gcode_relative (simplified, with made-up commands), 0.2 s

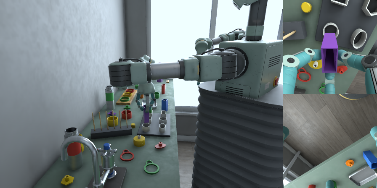R 416 -247 212, 0 0 -100, 47 88 0, 142, tips 0 -82 147, 71 41 147, -71 41 147. L 411 255 150, 0 0 -100, -8 -100 0, 25, tips 0 20 146, 18 -11 146, -17 -10 146. Base. Camera -289 917 546, 71 -64 -31, -67 -74 -2

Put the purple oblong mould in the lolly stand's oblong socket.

T1 G91 G1 X0.1 Y-0.4 Z-0.2
T2 G91 G1 X13.3 Y-46.9 Z-1.6 A-0.1 B-0.1 C-3.3 S9.8
